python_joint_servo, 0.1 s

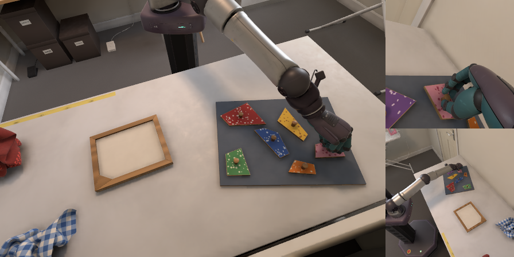R joints -40 82 17 27 3 21 -25, 623 621 34, 14 22 -96, 52 81 26, 9, tips 15 34 124, 24 57 125, 6 58 125, -10 40 61, -21 39 55. Torso joints 648. Camera 982 320 614, -53 -17 -83, -17 98 -9
arm.servo_j([-0.700, 1.428, 0.301, 0.474, 0.046, 0.374, -0.435])
arm.gripper.move(0.009)
arm.move_thumb(0.015, 0.034, 0.124)
arm.move_index(0.024, 0.057, 0.125)
arm.move_middle(0.006, 0.058, 0.125)
arm.move_ring(-0.010, 0.040, 0.061)
arm.move_little(-0.021, 0.039, 0.055)
torso.move(0.648)

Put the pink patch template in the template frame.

arm.servo_j([-0.698, 1.421, 0.302, 0.488, 0.047, 0.368, -0.436])
arm.gripper.move(0.000)
arm.move_thumb(0.016, 0.042, 0.122)
arm.move_index(0.023, 0.054, 0.124)
arm.move_middle(0.006, 0.055, 0.123)
arm.move_ring(-0.010, 0.040, 0.059)
arm.move_little(-0.020, 0.039, 0.055)
